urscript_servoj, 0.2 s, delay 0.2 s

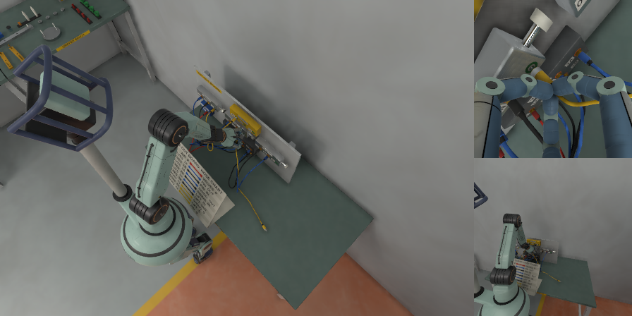R joints -12 25 126 -128 21 -50, 526 48 962, 62 -14 -77, -78 -16 -60, 2, tips 0 -9 129, 8 2 133, -9 2 134. Torso joints 304. Base. Camera 39 -494 2278, 28 32 -90, 73 -68 -2
servoj([-0.2129, 0.4295, 2.2019, -2.2421, 0.3667, -0.8667])
rq_move(252)
set_thumb([0.000, -0.009, 0.129])
set_index([0.008, 0.002, 0.133])
set_middle([-0.009, 0.002, 0.134])
set_torso([0.304])
set_base([0.000, 0.000, 0.0000])

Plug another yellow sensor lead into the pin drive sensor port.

servoj([-0.2081, 0.4638, 2.1993, -2.4444, 0.4511, -0.6750])
rq_move(255)
set_thumb([0.000, -0.005, 0.127])
set_index([-0.006, -0.003, 0.123])
set_middle([0.004, -0.002, 0.124])
set_base([0.000, 0.000, 0.0002])
